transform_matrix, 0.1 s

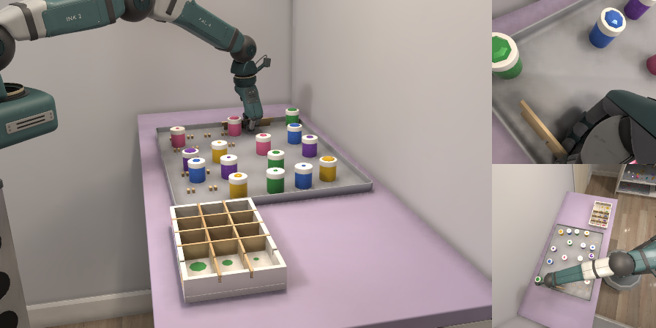R 725 -206 21, 40 47 -79, -44 -65 -61, 1, tips 14 29 126, 20 46 120, 5 43 113. Base. Camera -596 -1022 504, 79 49 -37, 52 -85 -2
matrix: 0.803 -0.443 0.398 0.725 -0.593 -0.654 0.470 -0.206 0.052 -0.614 -0.788 0.021; gripper: 0.001; thumb: 0.014 0.029 0.126; index: 0.020 0.046 0.120; middle: 0.005 0.043 0.113
base: 0.000 0.000 0.000

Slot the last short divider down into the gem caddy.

matrix: 0.803 -0.444 0.397 0.725 -0.593 -0.654 0.469 -0.206 0.052 -0.613 -0.789 0.021; gripper: 0.000; thumb: 0.015 0.038 0.124; index: 0.020 0.045 0.120; middle: 0.005 0.042 0.112
